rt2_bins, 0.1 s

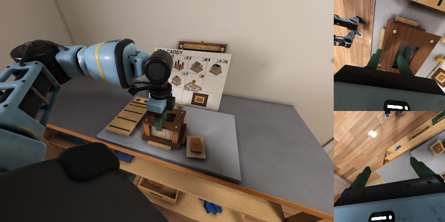R 401 -161 1139, 0 0 -100, 0 100 0, 110. L 434 285 959, 0 0 -100, 93 36 0, 46. Head 40 39. Camera 190 55 1290, 59 50 -64, 64 -77 0

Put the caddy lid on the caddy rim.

0 128 128 128 128 128 128 0 129 127 132 128 128 128 65 128 128
